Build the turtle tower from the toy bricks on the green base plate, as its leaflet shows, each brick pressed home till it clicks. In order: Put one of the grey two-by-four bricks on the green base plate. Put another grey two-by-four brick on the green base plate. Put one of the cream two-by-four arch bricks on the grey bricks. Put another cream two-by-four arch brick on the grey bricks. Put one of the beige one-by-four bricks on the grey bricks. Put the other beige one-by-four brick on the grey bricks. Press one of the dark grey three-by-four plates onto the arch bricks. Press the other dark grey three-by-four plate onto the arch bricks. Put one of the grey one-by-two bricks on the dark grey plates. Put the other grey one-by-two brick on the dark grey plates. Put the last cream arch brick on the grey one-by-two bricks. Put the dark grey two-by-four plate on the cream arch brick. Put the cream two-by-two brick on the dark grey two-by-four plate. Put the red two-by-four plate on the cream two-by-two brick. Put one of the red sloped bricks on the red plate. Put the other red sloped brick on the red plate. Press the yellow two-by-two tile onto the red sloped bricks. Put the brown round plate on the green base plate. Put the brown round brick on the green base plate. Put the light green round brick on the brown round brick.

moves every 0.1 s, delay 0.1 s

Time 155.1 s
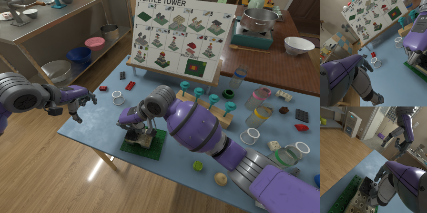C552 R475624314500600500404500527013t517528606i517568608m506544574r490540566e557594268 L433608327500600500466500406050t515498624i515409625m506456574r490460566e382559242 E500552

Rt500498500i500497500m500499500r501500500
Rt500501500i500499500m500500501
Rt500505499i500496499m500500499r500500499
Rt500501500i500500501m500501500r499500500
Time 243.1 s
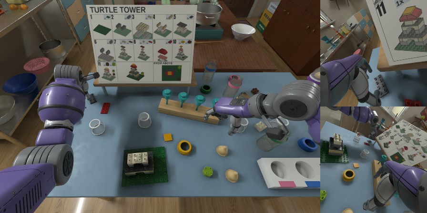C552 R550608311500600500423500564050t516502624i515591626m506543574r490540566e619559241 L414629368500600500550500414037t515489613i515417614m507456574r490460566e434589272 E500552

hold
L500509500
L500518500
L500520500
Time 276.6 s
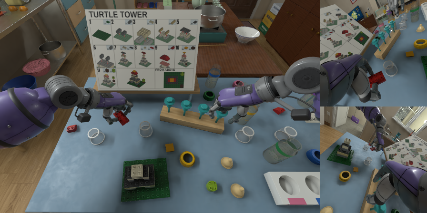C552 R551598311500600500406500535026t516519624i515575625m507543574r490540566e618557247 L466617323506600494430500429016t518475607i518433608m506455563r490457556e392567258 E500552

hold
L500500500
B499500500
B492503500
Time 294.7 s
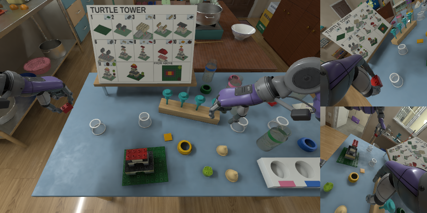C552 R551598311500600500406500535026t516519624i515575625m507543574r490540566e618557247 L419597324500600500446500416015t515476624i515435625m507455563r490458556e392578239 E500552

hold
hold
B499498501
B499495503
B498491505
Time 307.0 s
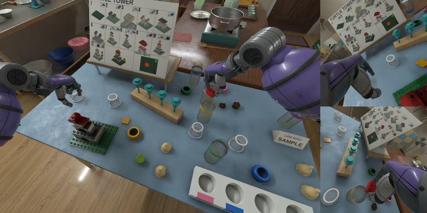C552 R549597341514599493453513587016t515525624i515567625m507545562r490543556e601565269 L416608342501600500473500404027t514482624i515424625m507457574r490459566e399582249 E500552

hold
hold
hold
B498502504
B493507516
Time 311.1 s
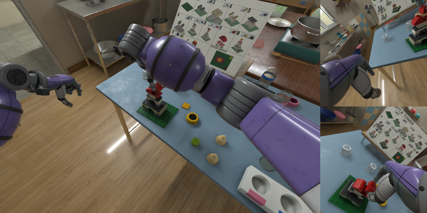C552 R498600350501599487558510581016t515525624i515567625m507545562r490543556e546561295 L416608342501600500473500404027t514482624i515424625m507457574r490459566e399582249 E500552

R499512500
R499509500
R499506500
R499504501
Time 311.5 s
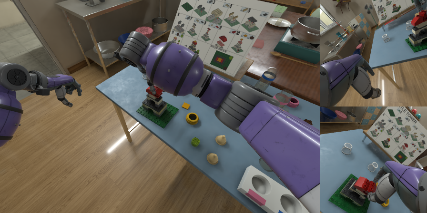C552 R498604350501599487558510581016t514525624i515566625m507545562r490543556e546563294 L416608342501600500473500404027t514482624i515424625m507457574r490459566e399582249 E500552

R499503501
R500503500
R500503500
hold
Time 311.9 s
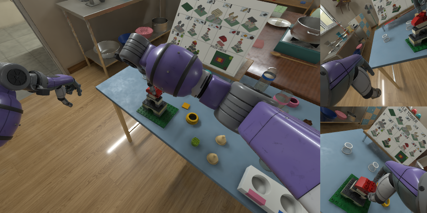C552 R498604351501599487558510581016t513525624i515566625m507545562r490543556e545563295 L416608342501600500473500404027t514482624i515424625m507457574r490459566e399582249 E500552

hold
R500501499500503500500t503517496i503482494
R499501499500506500500
R499503500
R499505500
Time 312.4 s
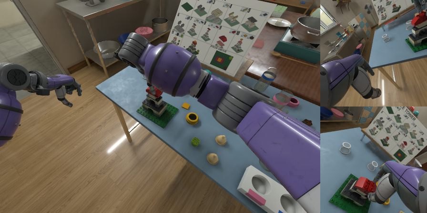C552 R498605351500599487562510578016t514525624i515566625m507545562r490543556e544563294 L416608342501600500473500404027t514482624i515424625m507457574r490459566e399582249 E500552

R500506499
R499508499
R499510498500500500500
R499510498
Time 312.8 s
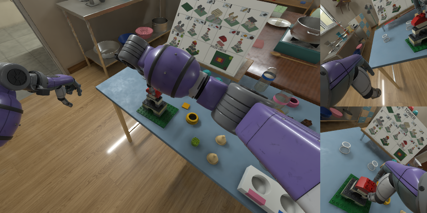C552 R497606351500599488562509578016t513525624i515566625m507545562r490543556e544564294 L416608342501600500473500404027t514482624i515424625m507457574r490459566e399582249 E500552

Rt504518496i503483495
R499507498
R499504499
R500501500
R499500500
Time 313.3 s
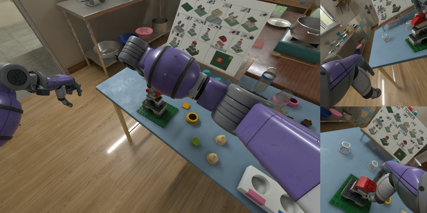C552 R498606351500599488562509578016t514525624i515566625m507545562r490543556e544564294 L416608342501600500473500404027t514482624i515424625m507457574r490459566e399582249 E500552

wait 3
Rt502509498i501492498
R500500500t499500500i500499500
Rt500499500i500501500
R500498500t500498500i500501500
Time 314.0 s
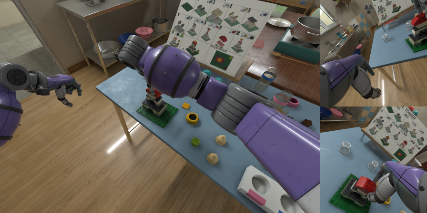C552 R498606350500599488562510578018t514523625i515567625m507545562r490543556e544564294 L416608342501600500473500404027t514482624i515424625m507457574r490459566e399582249 E500552

R500492500t500498500i500502500
R501485500t500497500i500502500e504487506
R507477501t500496500i500506500m500499504r500498504e512478510
R514474503m500499506r500499505e518474511
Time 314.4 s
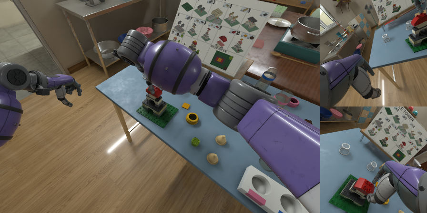C552 R498600351500599488562510578022t514520624i515570625m507544563r490543557e546559296 L416608342501600500473500404027t514482624i515424625m507457574r490459566e399582249 E500552

R518477504t501498500i500505500m499501507r500499505e520477509
R517484503m499500506r500499505e518481506
R511491502m499500506r500499505
Rm500499504r500499504
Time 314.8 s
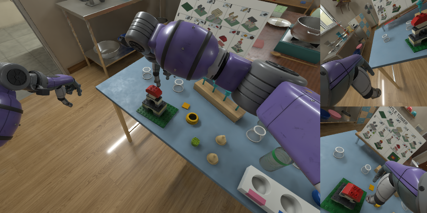C552 R505592352500599488562509578026t515518624i515575625m506544572r490541564e553551299 L416608342501600500473500404027t514482624i515424625m507457574r490459566e399582249 E500552

hold
Rm500500501
hold
Rt500497500i500504501
Rt500488502i500514502
Rt500478501i500524500
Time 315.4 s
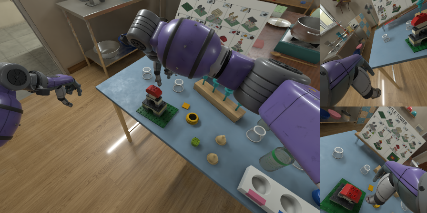C552 R505592352500599488562510578038t515511626i515584627m506544574r490541566e553551299 L416608342501600500473500404027t514482624i515424625m507457574r490459566e399582249 E500552

Rt501477499i500524498
Rt500481497i500517497
hold
hold
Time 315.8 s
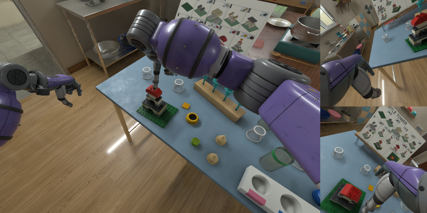C552 R505592352500599488562510578070t515490624i515604624m506544574r490541566e553552299 L416608342501600500473500404027t514482624i515424625m507457574r490459566e399582249 E500552

hold
R506509501501490500500t500502501i500497501e515499499
R512517502502479500500t500508501i500492501
R516522502502473500500t500511501i500488501
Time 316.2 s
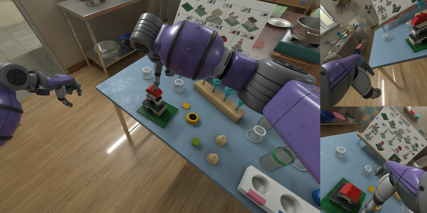C552 R507596352502599489550508586067t515490624i515600625m506544574r490541566e560552298 L416609342501600500473500404027t514482624i515424625m507457574r490459566e399582249 E500552

R517524502502471501500t500513501i500490500
R517524503502470501500
R517525502502469502500i500494491
R518525502501469502500t500501497e536504484
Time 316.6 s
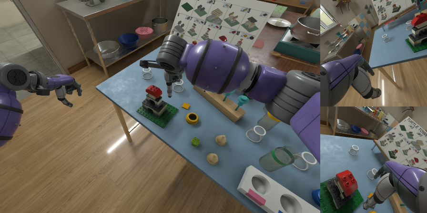C552 R515608354505600494503506600047t515504625i515586622m506544574r490541566e575556292 L416609342501600500473500404027t514482624i515424625m507457574r490459566e399582249 E500552

R518524503501470502500t500504493i500496492e532502485
R518524503502470502500t500506491i500498494e528502485
R518526503502470503500t500504493i500498496
R518524503501470503500t500503493
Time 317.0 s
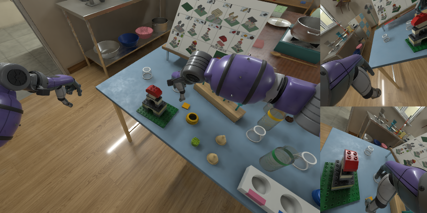C552 R522617355505600498464504593039t515509617i515583614m506544574r490541566e587557286 L416608342501600500473500404027t514482624i515424625m507457574r490459566e399582249 E500552

R518525503500470503500t500503499i500497499
R517524503500471503500t500501497i500500499
R517524504501472503500
R516521504501474502500t500500498i500501500
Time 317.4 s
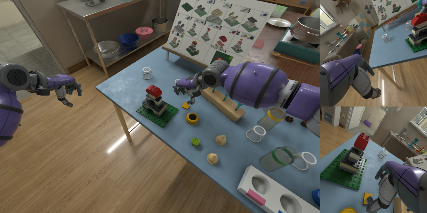C552 R530628356501600500426501567037t515511613i515582613m506544574r490541566e590559284 L416609342501600500473500404027t514482624i515424625m507457574r490459566e399582249 E500552

R514518503501477502500
R508511501500485501500
hold
hold
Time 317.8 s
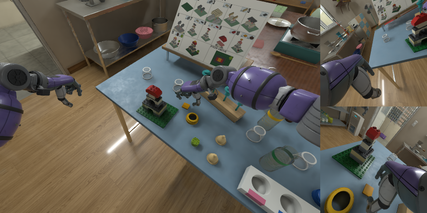C552 R533632357500600500415500553037t515511613i515582613m506544574r490541566e587562284 L416609342501600500473500404027t514482624i515424625m507457574r490459566e399582249 E500552

hold
R500501501t501505494i501495494
hold
R499501500
R499502499t500504498i500496499
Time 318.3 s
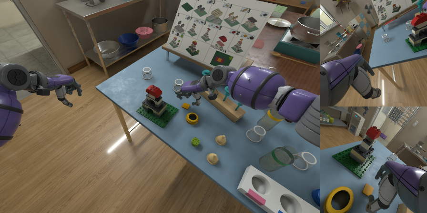C552 R533632357500600500415500553030t516516608i516577608m506544574r490541566e587562284 L416609342501600500473500404027t514482624i515424625m507457574r490459566e399582249 E500552

R500509499i500499500
R501517500t500504499i500496499m500500499
R500519500500500501500t500501500i500498500m500500501
R500517500t500502499i500497499m500500499
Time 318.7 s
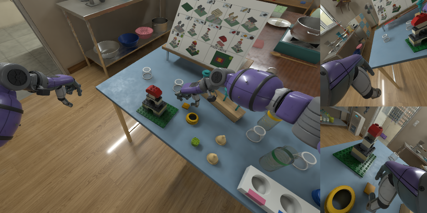C552 R533637357500600500415500553025t516520606i516574607m506544574r490541566e584565284 L416609342501600500473500404027t514482624i515424625m507457574r490459566e399582249 E500552

R500512500t501506499i501494499m500500497r500500497
R500509500t501503500i500498500m501500500r500500501
Rt501502501i500496501m500500501r500500501
R500502500t500502501i500496501
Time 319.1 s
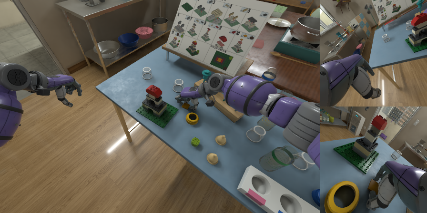C552 R533642357499600500415500553018t517524606i517570607m506544573r490540565e582567284 L416609342501600500473500404027t514482624i515424625m507457574r490459566e399582249 E500552

Rt500503500
Rt500502500i500500501
Rt501503499i501496499m500500499r500500499
Rt501508497i502492496m500500497r500500497
Rt501512496i502488495
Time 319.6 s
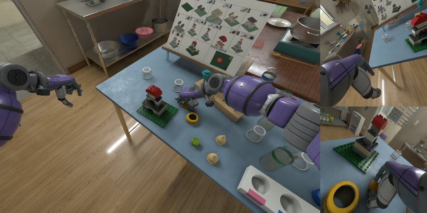C552 R533642357499600500415499553016t517525606i517567607m506544573r490541566e582567284 L416609342501600500473500404027t514482624i515424625m507457574r490459566e399582249 E500552

Rm500500497r500500497
R500499500t501513496i502486495m500500497r500500497
R500496500m500500497
R501492500t501513495m500500497r500500497
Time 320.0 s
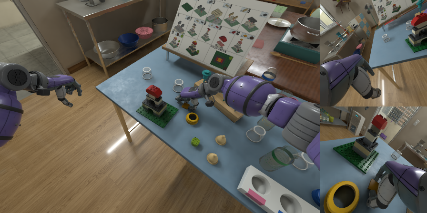C552 R533641357500600500415500553016t517525607i518567608m506544569r490541562e583567284 L416609342501600500473500404027t514482624i515424625m507457574r490459566e399582249 E500552

R501489500
R500484500m500500497r500501497e509489502
R500481500
R500486500m500500497r500501497
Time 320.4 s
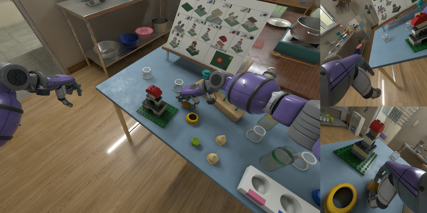C552 R533636357500600500415500553016t517525607i518567608m506544566r490541559e586563284 L416608342501600500473500404027t514482624i515424625m507457574r490459566e399582249 E500552

hold
hold
Rm500501499r500501499
R498498500
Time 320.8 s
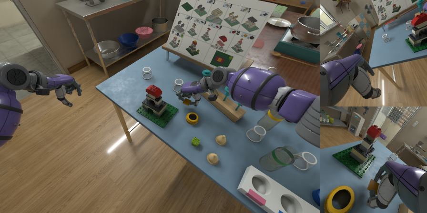C552 R533633357500600500415500553016t517525607i518567608m506544564r490542556e587562284 L416608342501600500473500404027t514482624i515424625m507457574r490459566e399582249 E500552

R493487499
R486473499500501500500
R479458498499502500500
R472449497498502501500
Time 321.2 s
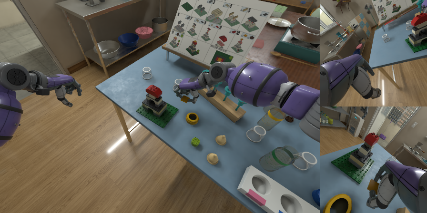C552 R527623356500600500416500554016t517525607i518567608m506545563r490543556e588557285 L416608342501600500473500404027t514482624i515424625m507457574r490459566e399582249 E500552

R466447496498502501500e496473512
R460450496499502501500
R452457495499502500500
R448468494498502500500
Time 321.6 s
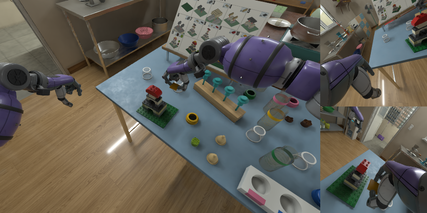C552 R511603355499600498418500557016t517525607i518567608m506545563r490543556e584548291 L416609342501600500473500404027t514482624i515424625m507457574r490459566e399582249 E500552

R450479495498502501500
R461491496
R477503497e485499506
R492509499
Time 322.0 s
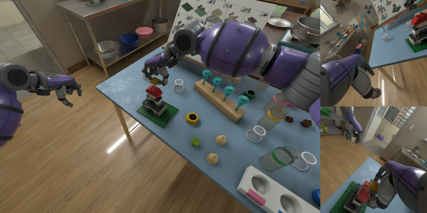C552 R494598353498600496419501558016t517525607i518567608m506545563r490543556e574546296 L416609342501600500473500404027t514482624i515424625m507457574r490459566e399582249 E500552

R500508500
hold
R500501500
hold
R500502500
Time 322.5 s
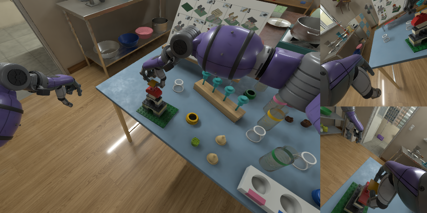C552 R494600353498600496419500558016t517525607i518567608m506545563r490543556e574547296 L416609342501600500473500404027t514482624i515424625m507457574r490459566e399582249 E500552

R501506500500500501500
R501511500
R501512500499501501500
R500510500
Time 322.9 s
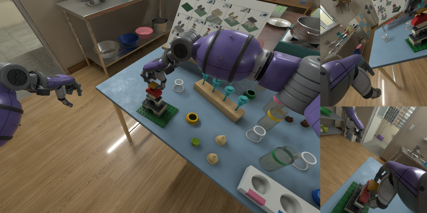C552 R494603353497600496419500558016t517525607i518567608m506545563r490543556e574549295 L416609342501600500473500404027t514482624i515424625m507457574r490459566e399582249 E500552

R500508500
R500506500
R500503500
R500503500
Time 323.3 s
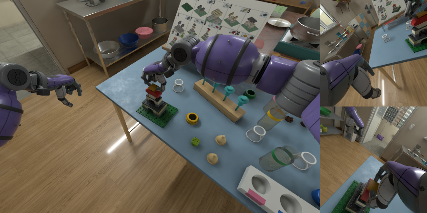C552 R494605353496600496419499559016t517525607i518567608m506545563r490543556e573550295 L416609342501600500473500404027t514482624i515424625m507457574r490459566e399582249 E500552

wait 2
R500502500t501507497i501493497
R500501500t500500501i500499500
Rt500499500i500501500
R500500500t500498500i500502500
R500496500t500497500i500503500
R500493500501500500500t500503499i500497499m500499511r500497510
R500492500503500498500t501510497i501491497m500499509r500498508
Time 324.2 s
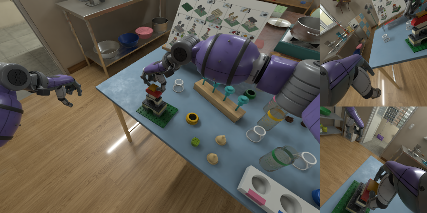C552 R494604353496600496419499559019t517523607i518569608m506544565r490542557e574549295 L416609342501600500473500404027t514482624i515424625m507457574r490459566e399582249 E500552

R500494500505501496500t501515495i502487495m500500504r500499504
Rt499500500i500499501m500500503r500500504
Rt500498502i500498503m500500503
R501499500t500496503
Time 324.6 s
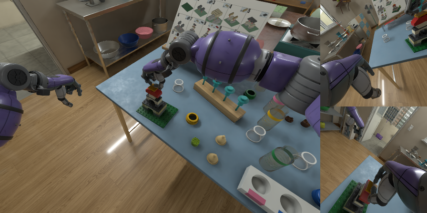C552 R494603353500600500420500559008t517530606i518562607m506543573r490540565e574548295 L416609342501600500473500404027t514482624i515424625m507457574r490459566e399582249 E500552

Rt500501501r500500501
Rt500504500
Rt500503498i500497498
R500501500t500502500i500500499
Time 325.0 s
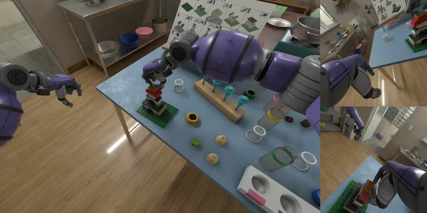C552 R495602353500600500420500559003t518533606i519558608m506543574r490540566e574548295 L416609342501600500473500404027t514482624i515424625m507457574r490459566e399582249 E500552

R500503500500499500500t500501499i500499499
R499506500t500501501i500502501
R499507500
R500507499
